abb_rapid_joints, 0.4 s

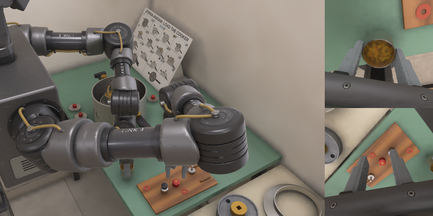R joints 115 46 -117 134 -72 6 116, 401 -300 196, 0 0 -100, -85 53 0, 35. L joints 91 -19 -113 100 -66 -3 3, 337 -93 58, 0 -1 -100, -43 -90 1, 50. Torso joints 748. Base. Camera -13 -851 988, 42 66 -62, 85 -52 3
T_ROB_R: MoveAbsJ [114.8,46.4,-116.8,133.8,-72.4,6.4,116.2], vmax, fine, tool0;
T_ROB_R: g_MoveTo 35.5;
T_ROB_L: MoveAbsJ [91.0,-19.3,-113.1,99.7,-66.5,-3.2,3.1], vmax, fine, tool0;
T_ROB_L: g_MoveTo 49.5;
Set_torso [747.9];
Set_base [0.0,0.0,0.0];

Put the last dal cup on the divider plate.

T_ROB_R: MoveAbsJ [114.8,46.3,-116.8,133.7,-72.4,6.4,116.3], vmax, fine, tool0;
T_ROB_L: MoveAbsJ [100.9,-8.8,-105.1,111.0,-70.3,3.9,3.2], vmax, fine, tool0;
T_ROB_L: g_MoveTo 43.6;
Set_base [-0.1,0.0,0.0];
